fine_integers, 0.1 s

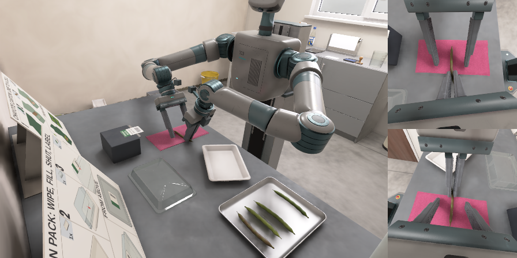R 556 51 28, 0 60 -80, 100 1 0, 80. L 550 94 23, 7 -39 -92, -98 -19 1, 9. Base. Camera 1045 779 567, -52 -68 -51, -81 59 4
55560,5103,2786,-18428,-18551,-6165,7968,55006,9401,2259,21912,-18128,4432,860,0,0,0

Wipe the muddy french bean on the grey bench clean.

55641,5104,1727,-18446,-18554,-6182,7968,54995,9294,1947,22046,-18273,4273,791,-4,-1,-1
